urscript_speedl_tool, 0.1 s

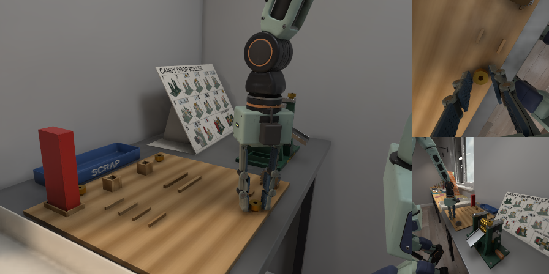R 107 277 525, 0 100 0, 98 0 19, 33. Base. Camera 312, 1 28 96, 100 -3 0

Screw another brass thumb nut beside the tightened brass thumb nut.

speedl(in_tool([0.000, 0.000, 0.000, 0.00, 0.00, 0.00]), a=5)
rq_move(230)
set_base([0.000, 0.000, 0.00])
